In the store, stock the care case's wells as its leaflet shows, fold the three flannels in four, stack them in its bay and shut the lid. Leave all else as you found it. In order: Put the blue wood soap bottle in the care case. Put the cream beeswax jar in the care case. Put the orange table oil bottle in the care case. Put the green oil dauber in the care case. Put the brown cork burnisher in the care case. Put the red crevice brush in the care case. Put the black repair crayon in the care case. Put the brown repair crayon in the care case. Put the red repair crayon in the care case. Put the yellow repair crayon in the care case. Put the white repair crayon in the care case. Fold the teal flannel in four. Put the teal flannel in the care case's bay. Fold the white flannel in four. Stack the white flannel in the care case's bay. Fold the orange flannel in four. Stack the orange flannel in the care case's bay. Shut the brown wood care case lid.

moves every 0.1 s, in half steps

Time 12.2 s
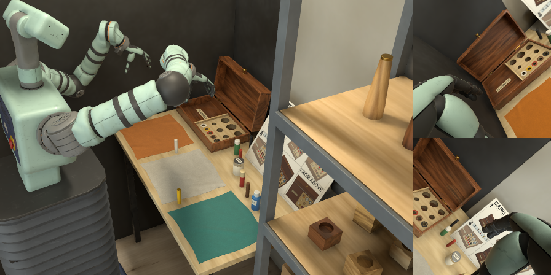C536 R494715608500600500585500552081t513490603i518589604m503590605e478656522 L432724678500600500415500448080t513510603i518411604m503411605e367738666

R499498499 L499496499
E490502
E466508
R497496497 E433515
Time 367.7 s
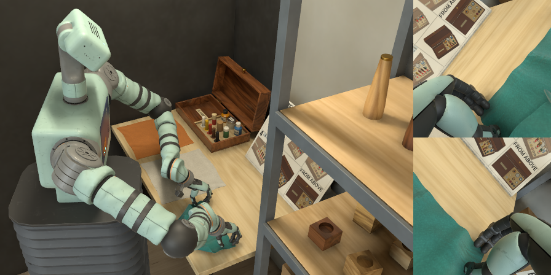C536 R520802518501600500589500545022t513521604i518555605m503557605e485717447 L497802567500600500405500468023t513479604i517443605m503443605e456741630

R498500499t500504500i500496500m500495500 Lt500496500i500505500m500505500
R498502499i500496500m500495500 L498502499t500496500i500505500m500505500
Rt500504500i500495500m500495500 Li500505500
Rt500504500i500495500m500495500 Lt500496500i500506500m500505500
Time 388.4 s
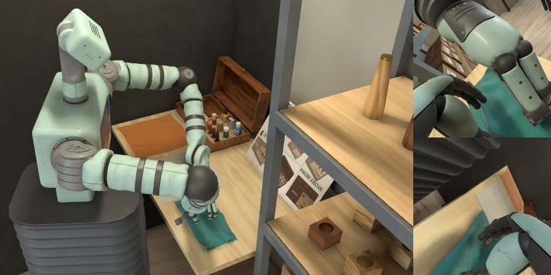C536 R490794541523597511455501589050t513508604i517571605m504570605e497694470 L502794547500600500455500589049t512492604i518430605m503430605e480707626

R500520500496500499500 L500522500
R501522503 L500522500
R501520503498500499500 L499522502501500498500
R500514500497502501500 L497516501
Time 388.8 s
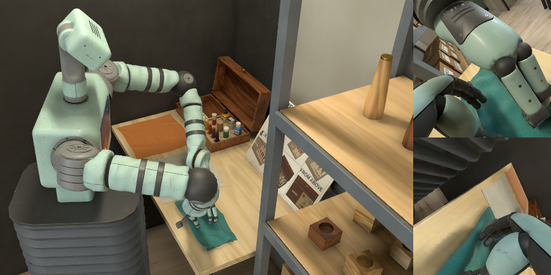C536 R491799541524597509455503589050t513508604i517571605m504570605e497698473 L503799547500600500455500589049t512492604i518430605m503430605e479711625

R498508499 L498510499
R498504499498500499500
hold
hold
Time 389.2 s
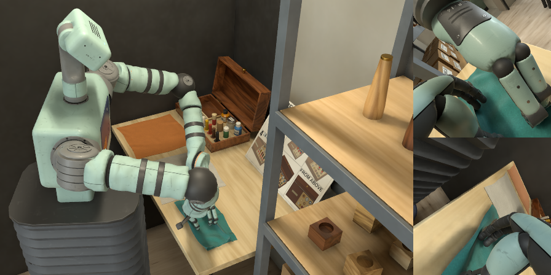C536 R491801541523597507455504589050t513508604i517571605m504570605e497699474 L503801547500600500455500589049t512492604i518430605m503430605e479713625

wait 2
L498500499
R500500500 L498502499
L498504499
R498500499 L498504499
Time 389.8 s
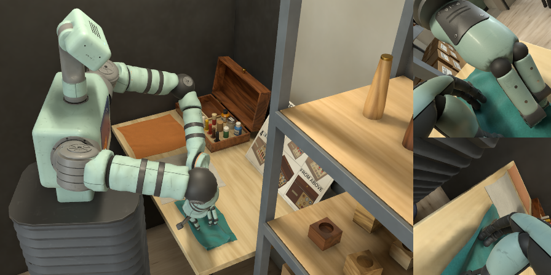C536 R491801541523597507455504589050t513508604i517571605m504570605e497699474 L503802547500600500455500589049t512492604i518430605m503430605e478714625

L498502499
R498500499 L498502499
Ri501500501
R500500500 Lm500499501
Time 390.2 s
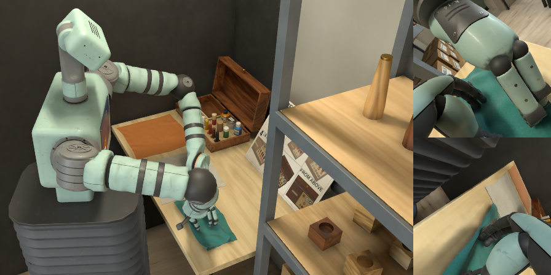C536 R491801541523597508455504589050t513508604i517571605m504570605e497699474 L503802547500600500455500589049t512492604i518430605m503430605e478714624

hold
hold
hold
Rt500503500i500498500m500497500 Lt500497500i500503500m500502500
Rt500505500i500496500m500495500 Lt500495500i500505500m500505500
